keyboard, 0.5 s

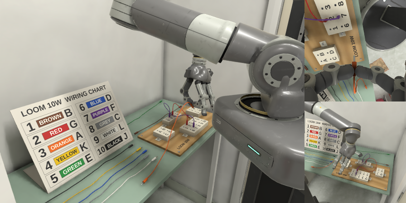R 178 372 863, -10 98 -16, 59 -8 -81, 1, tips 0 -14 159, 30 103 173, 0 10 160, -30 93 177. Base. Camera 562, 0 38 92, 100 -1 0

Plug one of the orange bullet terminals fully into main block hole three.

> d28 f21 w79 k9 e2 j14 x1 thumb 0 2 -1 index 0 1 -1 middle 0 -3 -2 ring 0 2 -1
